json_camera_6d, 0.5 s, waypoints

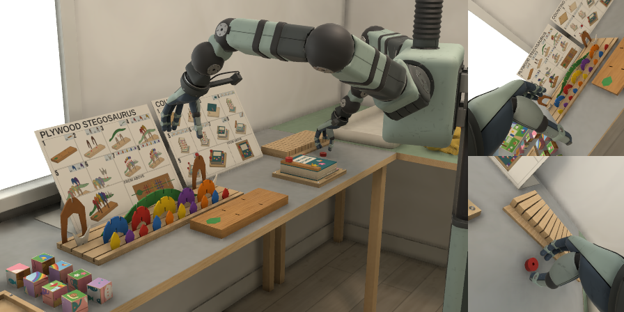R 340 -34 2342, 0 96 29, -70 -21 69, 35, tips 12 15 105, 20 64 106, 5 63 105, -8 34 55. L -111 -59 1438, 0 96 29, 68 21 -70, 81, tips 13 10 103, 18 -89 104, 3 -89 105, -11 -90 102. Base. Camera 694, 0 -96 -30
{"right": {"position": [0.340, -0.034, 2.342], "rotation": [-0.719, 0.198, -0.667, -0.696, -0.207, 0.688], "gripper": 0.035, "thumb": [0.012, 0.015, 0.105], "index": [0.020, 0.064, 0.106], "middle": [0.005, 0.063, 0.105], "ring": [-0.008, 0.034, 0.055]}, "left": {"position": [-0.111, -0.059, 1.438], "rotation": [0.729, -0.199, 0.655, 0.685, 0.208, -0.698], "gripper": 0.081, "thumb": [0.013, 0.010, 0.103], "index": [0.018, -0.089, 0.104], "middle": [0.003, -0.089, 0.105], "ring": [-0.011, -0.090, 0.102]}, "base": [0.000, 0.000, 0.000]}

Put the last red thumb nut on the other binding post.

{"right": {"position": [0.336, -0.010, 2.348], "rotation": [-0.719, 0.199, -0.666, -0.695, -0.207, 0.688], "gripper": 0.036, "thumb": [0.012, 0.015, 0.105], "index": [0.020, 0.063, 0.106], "middle": [0.005, 0.063, 0.105], "ring": [-0.008, 0.034, 0.056]}, "left": {"position": [-0.112, -0.059, 1.438], "rotation": [0.729, -0.199, 0.655, 0.685, 0.208, -0.699], "gripper": 0.081, "thumb": [0.013, 0.010, 0.103], "index": [0.018, -0.089, 0.104], "middle": [0.003, -0.089, 0.105], "ring": [-0.011, -0.090, 0.102]}, "base": [0.000, 0.000, 0.000]}
